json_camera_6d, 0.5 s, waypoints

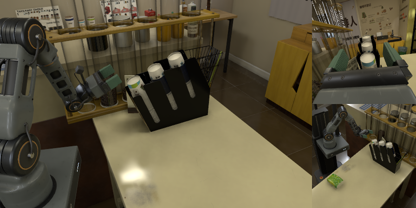R -168 -117 977, 83 -55 8, 40 48 -78, 92. Base. Camera 1567, -3 -84 -54
{"arm": {"position": [-0.168, -0.117, 0.977], "rotation": [-0.387, -0.682, -0.620, 0.397, 0.483, -0.780], "gripper": 0.092}, "base": [0.000, 0.000, 0.000]}

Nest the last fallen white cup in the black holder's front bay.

{"arm": {"position": [-0.199, -0.142, 0.939], "rotation": [-0.424, -0.656, -0.624, 0.400, 0.483, -0.779], "gripper": 0.094}, "base": [0.000, 0.000, 0.000]}
